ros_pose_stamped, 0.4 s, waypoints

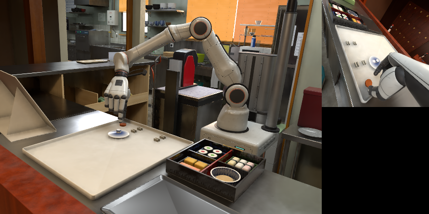R 444 -396 982, 0 1 -100, 81 58 0, 25, tips 22 34 176, 22 99 178, 9 62 105, -14 58 93, -30 55 85. Base. Camera 1295 524 1407, -75 -60 -28, -64 77 5
pose: {position: {x: 0.4444, y: -0.3962, z: 0.9817}, orientation: {x: -0.456, y: -0.890, z: -0.003, w: 0.003}}
gripper: {position: 0.0251}
thumb: {thumb_x: 0.0216, thumb_y: 0.0340, thumb_z: 0.1763}
index: {index_x: 0.0217, index_y: 0.0989, index_z: 0.1780}
middle: {middle_x: 0.0093, middle_y: 0.0618, middle_z: 0.1050}
ring: {ring_x: -0.0141, ring_y: 0.0575, ring_z: 0.0934}
little: {little_x: -0.0304, little_y: 0.0553, little_z: 0.0847}
base: {forward: 0.0000, left: 0.0000, turn_left: 0.000}

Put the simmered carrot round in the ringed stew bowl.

pose: {position: {x: 0.4413, y: -0.3936, z: 0.9540}, orientation: {x: -0.456, y: -0.890, z: -0.003, w: 0.003}}
gripper: {position: 0.0260}
thumb: {thumb_x: 0.0217, thumb_y: 0.0333, thumb_z: 0.1761}
index: {index_x: 0.0216, index_y: 0.0996, index_z: 0.1779}
middle: {middle_x: 0.0092, middle_y: 0.0619, middle_z: 0.1055}
little: {little_x: -0.0296, little_y: 0.0553, little_z: 0.0846}
